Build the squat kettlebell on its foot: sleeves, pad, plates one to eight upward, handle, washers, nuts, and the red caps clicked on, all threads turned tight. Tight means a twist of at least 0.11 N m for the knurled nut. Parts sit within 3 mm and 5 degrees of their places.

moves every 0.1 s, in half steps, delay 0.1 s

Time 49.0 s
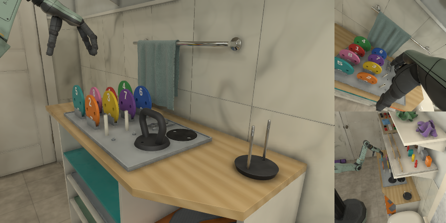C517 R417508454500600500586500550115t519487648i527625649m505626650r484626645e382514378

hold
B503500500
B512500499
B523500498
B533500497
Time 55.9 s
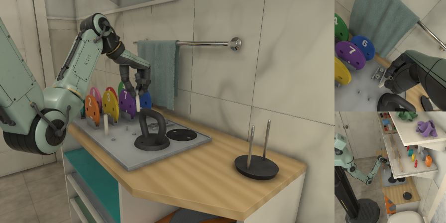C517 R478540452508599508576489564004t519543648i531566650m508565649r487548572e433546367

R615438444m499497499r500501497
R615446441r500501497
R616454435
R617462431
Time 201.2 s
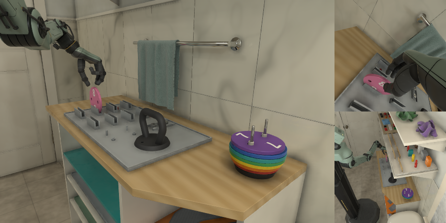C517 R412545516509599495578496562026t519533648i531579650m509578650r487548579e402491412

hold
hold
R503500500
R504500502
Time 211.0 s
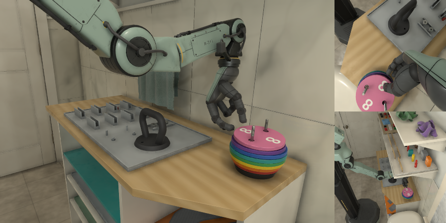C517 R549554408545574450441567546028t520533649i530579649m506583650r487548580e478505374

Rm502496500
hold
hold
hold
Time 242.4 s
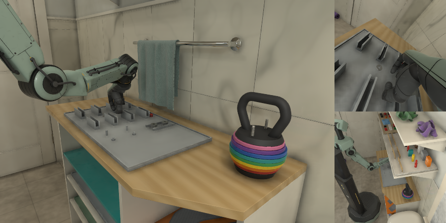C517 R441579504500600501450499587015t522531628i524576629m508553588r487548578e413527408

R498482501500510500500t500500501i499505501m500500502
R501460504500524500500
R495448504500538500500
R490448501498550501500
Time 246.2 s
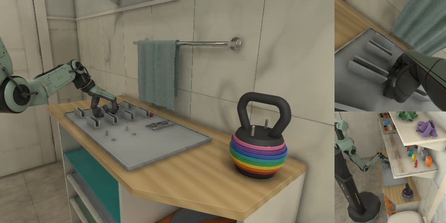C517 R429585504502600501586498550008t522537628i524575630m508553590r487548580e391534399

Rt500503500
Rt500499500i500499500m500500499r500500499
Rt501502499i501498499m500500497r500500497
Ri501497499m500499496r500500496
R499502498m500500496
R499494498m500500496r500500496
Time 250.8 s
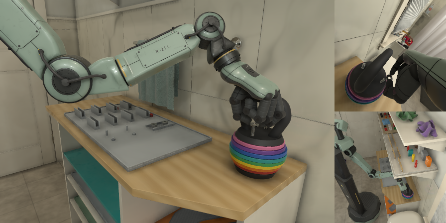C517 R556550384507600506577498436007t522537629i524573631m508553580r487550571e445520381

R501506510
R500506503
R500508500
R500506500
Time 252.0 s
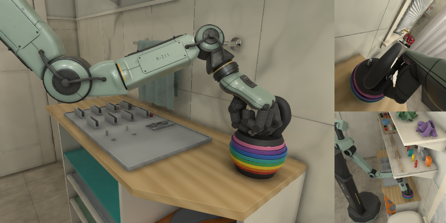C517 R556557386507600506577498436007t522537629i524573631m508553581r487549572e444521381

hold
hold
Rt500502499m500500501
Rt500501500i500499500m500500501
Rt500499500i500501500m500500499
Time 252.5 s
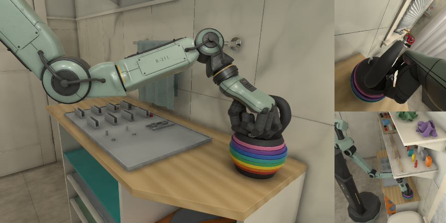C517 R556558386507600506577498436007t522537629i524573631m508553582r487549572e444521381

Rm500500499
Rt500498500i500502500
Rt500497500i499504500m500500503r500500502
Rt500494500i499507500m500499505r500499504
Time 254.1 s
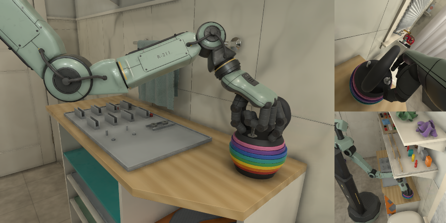C517 R556555385506600506577499436039t517519641i519601645m508553589r487548580e445520381

R480444496499498498500t500493501
R459428493500492500500t504499502i500499500
R433438523498474504500
R416452562498456507500
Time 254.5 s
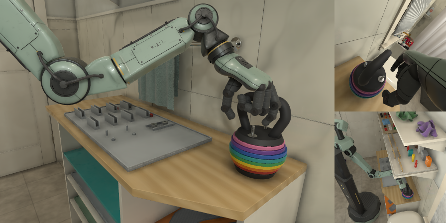C517 R547542387505600506583499444043t518513643i520598644m508553589r487548580e441523381

R410472588498448510500
R412486600498444510500
R414494605498442510500
R417500609498444513500
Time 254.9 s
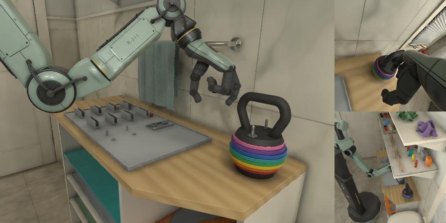C517 R530537405499600505597502476042t519514643i520598644m508553589r487548580e433527383

R421504610496444511500
R423508613498442510500
R426510616498442510500
R426510616497442508500
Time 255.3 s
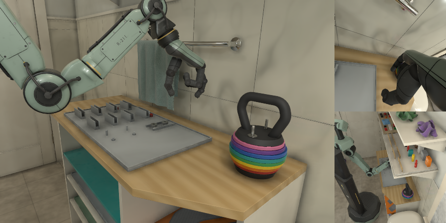C517 R512539429491600499598509519042t519514643i520598644m508553589r487548580e427529388

R426514616495444507500
R424516618495444507500
R423516616495444507500
R423516616497442505500
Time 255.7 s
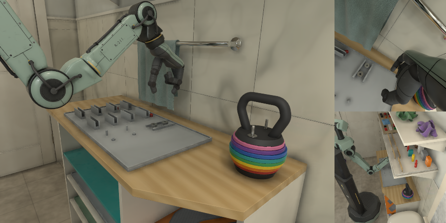C517 R496542454489599489581515557042t519514643i520598644m508553589r487548580e424529395

R422516615495442504500
R420516613495444504500
R418516613496444501500
R416516611496442501500
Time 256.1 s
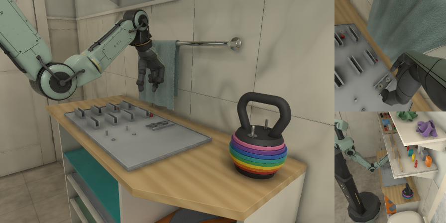C517 R479545479494598480549520585042t519514643i520598644m508553589r487548580e422526405

R415518610496442501500
R415520610496444498500
R416520611497444497500
R418522610498444494500
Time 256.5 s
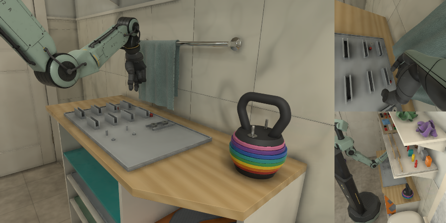C517 R459550506506596474504525597042t519514643i520598644m508553589r487548580e418518422

R418526607498444494500
R421532602500448494500
R432540587500456494500
R446546570502462496500
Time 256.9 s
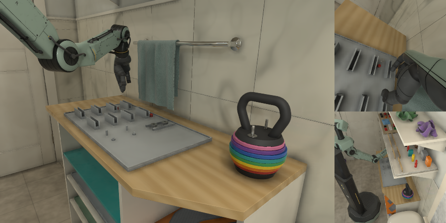C517 R444556526519595476472529592042t519514643i520598644m508553589r487548580e415511434

R456552559502468496500
R468560543503478497500
R482560526504486499500
R492538509
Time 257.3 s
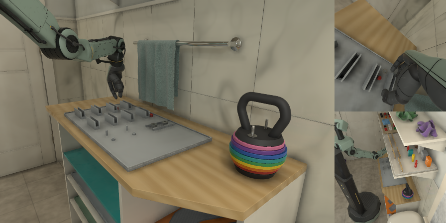C517 R436570537527594481453530583042t519514643i520598644m508553589r487548580e412501444

hold
hold
R500502500502500499500
R502514493500500494500
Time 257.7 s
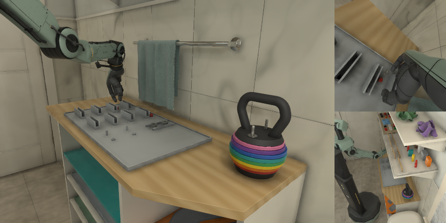C517 R436571538527595482453529583042t519514643i520598644m508553589r487548580e412501444

R504526486501502492500
R504528486502504493500
R502522493502502496500
R503516497
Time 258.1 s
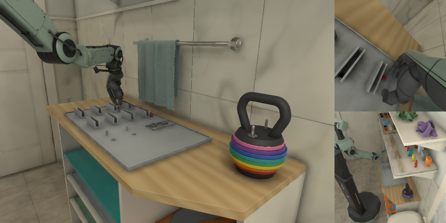C517 R437576535531593482456531584042t519514643i520598644m508553589r487548580e410505441

R502514499
hold
Ri499502500
hold
hold
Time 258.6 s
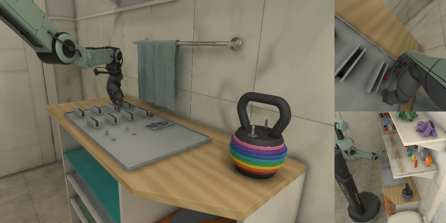C517 R437578535531593483455530584042t519514643i520596644m508553589r487548580e410505441

R507504496i500503501
R515502493
R521504490i500503501
R522504489
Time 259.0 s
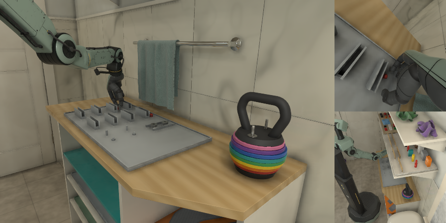C517 R438577535531594483455530584043t519514643i520599644m508553589r487548580e411506440

R520506486
R517506483i499499500
R516506479
R516506479i500497500
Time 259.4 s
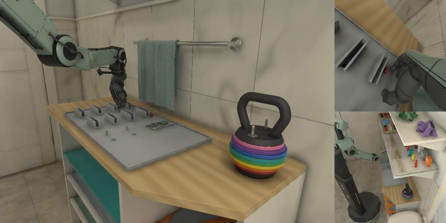C517 R442577532531594484455530584044t519514643i519601644m508553589r487548580e412507438

R514506480
R514506480i501497500
R514506480i501497501
R514506480i501496501
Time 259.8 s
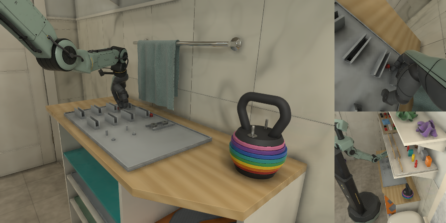C517 R445577528531594484455530584043t519514643i519599644m508553589r487548580e413510435

R516504479
R518506474
R518506472i501498500
R520506467
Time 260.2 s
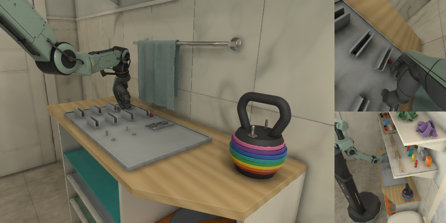C517 R448577524531594484455530585042t519514643i519598645m508553589r487548580e414513432

R523506465
R523506462
R526506462
R524506464
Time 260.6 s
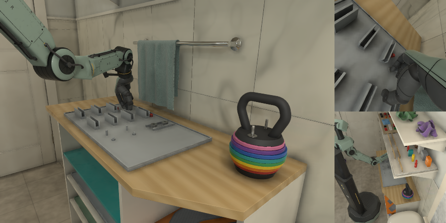C517 R453577517531594484456530585042t519514643i520598645m508553589r487548580e415517427

R524506466
R522506468i500499499
R521506469
R521504472
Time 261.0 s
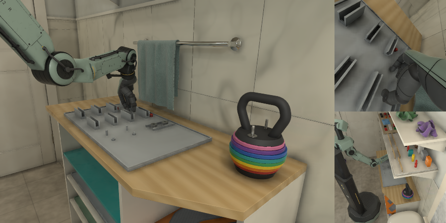C517 R457578510531594484455530584042t519514643i520597644m508553589r487548580e416519422

R514504483
hold
Ri500500501
R500502497
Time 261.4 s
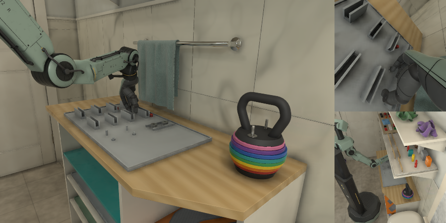C517 R460578507531593483456530584042t519514643i519597643m508553589r487548580e417520420

hold
R500500497t500502497
R502482499t501506491
R501462502500498503500t502509486
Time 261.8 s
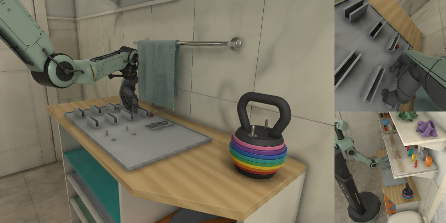C517 R460576507531593483456531584039t519517640i519598644m508553589r487548580e417520420

R501462510505492515500t503510489
R500478516509486526500t502510494
R503496521514482535500t500501502i500497499
R502512524517480538500t500504502i502487498m500500498r500500498
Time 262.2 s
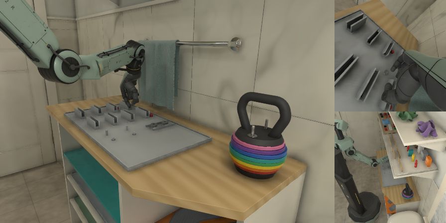C517 R459571510520598490446519582028t522528629i519597644m508553589r487548580e421518422

R501526520516484531500t500496499i500498495m500500501r499500500
R500532513513490521500t500500498i501499490m500500501r500500501
R500522506508496512500t500503498i501499488r500500501
Rt500506500i502493492
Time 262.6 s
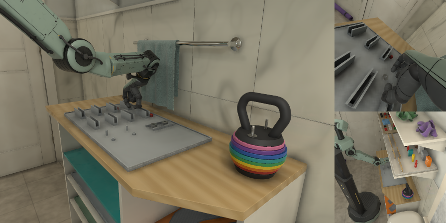C517 R459576514500600500435500576027t522526629i521591636m508553590r486548580e430510426

Ri502491497
Rt501501499i501495498m500500499r500500499
Rt502511495i503486494m500499496r500500497
Rt500498500i500498500m499500500r500500501
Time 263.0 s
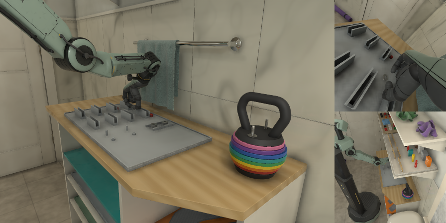C517 R458577514499600501435498576017t522532629i523582630m508553589r487548579e431509426

Rt500498500i500499501m500500501r500500501
R498502501t499495502i498505503
R492516507i499502501
R486530512
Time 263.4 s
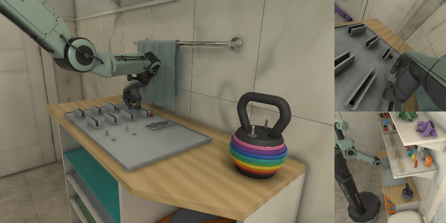C517 R458577514499600501435498576015t522532628i523580630m508552589r487548580e431509426

R488532513
R491526511
R494518505
R497514500500502500500
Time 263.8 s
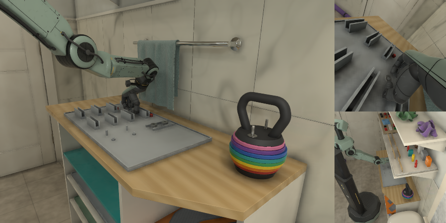C517 R456584517499600501435499576016t522532628i523581630m508552589r487548580e431507429

R500508500
hold
Ri500501501
hold
Rt500501501i500499501
Rt500505501i500496501
Rt500505500
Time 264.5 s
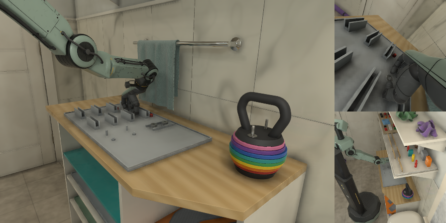C517 R455585517499600501436498577016t522532628i523580630m508552589r487548580e431507429

Ri500495500
Ri500495500
Rt500502500
Ri500495500
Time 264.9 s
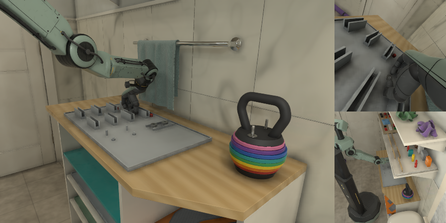C517 R455585517499600501436498577009t522537629i523576630m508552589r487548580e431507429

Rt500502500i500495500
Rt500498500i500500501
Rt500500499i500498499m500500499r500500499
R502506496500500497500t501502498i501497498m500500496r500500496
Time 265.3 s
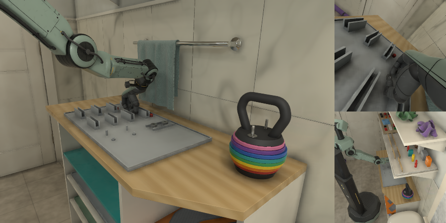C517 R455585517499600502436498577007t522537629i524574631m508552589r487548580e431507429

R500504494506500492500t501503499i501496499
R499498496513498484500m500500496r500500496
R496498495516498479500t500503499m500500496r500500497
R495500494519500476500t500504499m500500496r500500497
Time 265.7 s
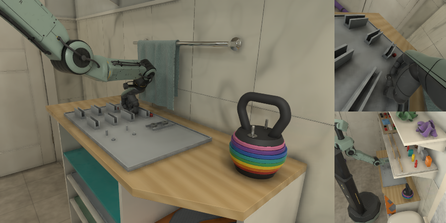C517 R456584517505600506436498576007t523537628i524573630m508552585r487548576e427512425

R495500494522500473500m500500496r500501497
R495502497522500473500
R495504497522500473500m500501497r500501497
R496504495522500473500
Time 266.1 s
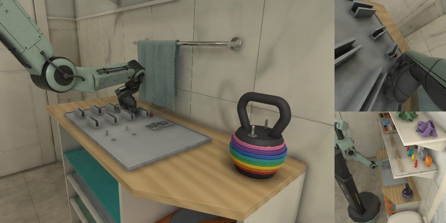C517 R456584517524595522435499576007t522537629i524573630m508553580r487549572e417524414

R496502495519500479500
R497500497m500500499r500501499
R499496498
R500490500
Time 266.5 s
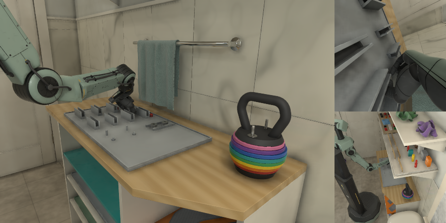C517 R456583517537587533435499576007t522537629i524573631m508554578r487550570e411529406

R500484500t500502499i500498499m500500501r500500501
R500478500m500500503r500500502
R502466499r500499503
R505444493500504500500m500499503
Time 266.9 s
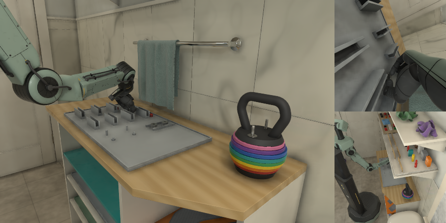C517 R456580517537587533435499576007t522537629i524573631m508553579r486550570e411529406

R517420483500512500500
R535404464500524500500
R552400447498534501500
R566410436498542501500t500503499i500497499
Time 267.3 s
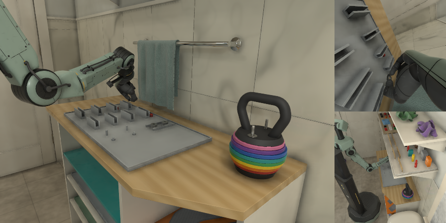C517 R460563512540587530443498582007t522537629i524573631m508552582r487549572e411530404

R575424428498548501500m500500499
R581434423498554501500t500504499r500501499
R586442419498556501500i501496498m500501498r500501498
R589450416498556501500t501504498m500501498
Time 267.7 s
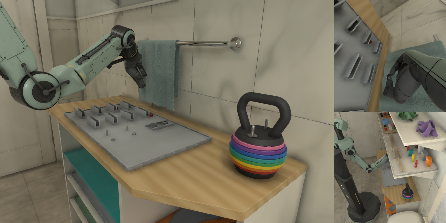C517 R476546496546587514475498597006t522537629i524573631m508552581r486550572e412531400

R589458416497556500500m500501498
R590466415497558500500m500500498r500500499
R593474412500558500500
R596480412503558500500
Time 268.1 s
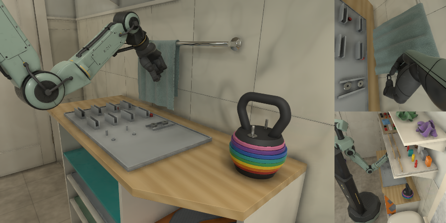C517 R498536474546588491522498597007t522537629i524573631m508553578r486550570e418530398

R596488412503558500500
R598498411503558497500
R600504411505556496500
R602508413506554498500
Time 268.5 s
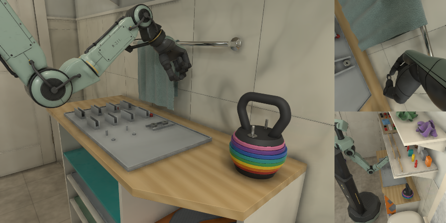C517 R519534454538589476561495579007t523537629i524573631m508553578r486550570e425528397

R603512411505554496500
R605516413505556496500
R606518414503556497500
R604516416502556499500
